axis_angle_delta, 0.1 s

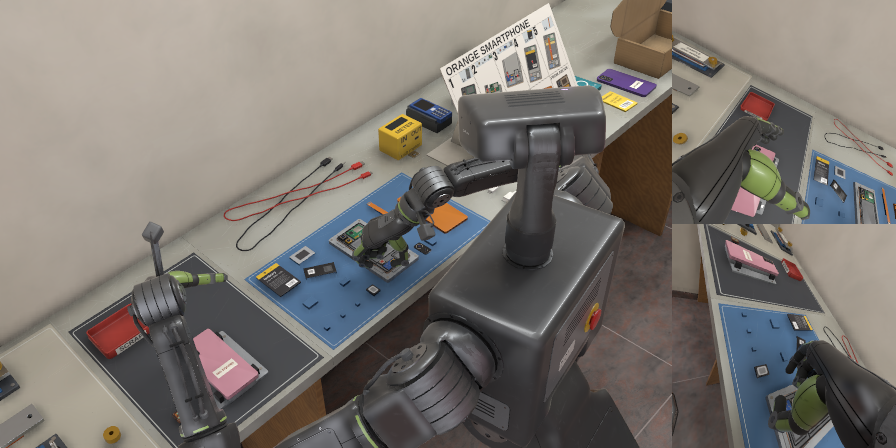R 395 -161 43, -1 2 -100, 82 58 1, 20, tips 16 22 106, 17 72 107, 6 43 74, -10 40 66, -22 39 60. L 541 192 229, 3 -83 -56, -88 -29 38, 96, tips 15 12 123, 21 -106 124, 4 -106 125, -13 -107 122, -28 -104 102. Base. Camera -269 730 1148, 49 -57 -66, -80 -60 -8

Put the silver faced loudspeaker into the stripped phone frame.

right position: 0.0 1.7 -0.3; rotation: -0.03 0.00 -1.00 19.3; gripper: 2.1; thumb: 0.0 0.0 0.0; index: 0.0 0.0 0.0; middle: 0.0 0.0 -0.1; ring: 0.0 0.0 0.0; little: 0.1 0.0 -0.1
left position: 0.0 0.0 0.0; rotation: -0.97 0.25 -0.04 0.1
base: 0.0 0.0 0.0
